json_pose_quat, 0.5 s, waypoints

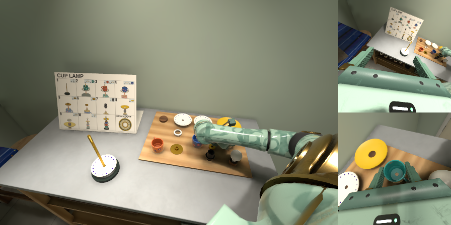R 315 -557 52, -15 -76 -63, -98 19 0, 55. L 385 278 469, 70 -48 -53, -56 -83 1, 110. Base. Head -39 40. Camera 134 -53 598, 59 -48 -64, -63 -78 0
{"right": {"position": [0.315, -0.557, 0.052], "rotation": [0.333, 0.576, -0.696, 0.272], "gripper": 0.055}, "left": {"position": [0.385, 0.278, 0.469], "rotation": [0.144, 0.837, -0.254, 0.463], "gripper": 0.110}, "base": [0.000, 0.000, 0.000], "head": [-0.682, 0.699]}

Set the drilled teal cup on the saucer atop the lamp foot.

{"right": {"position": [0.320, -0.549, 0.085], "rotation": [0.323, 0.599, -0.676, 0.284], "gripper": 0.045}}
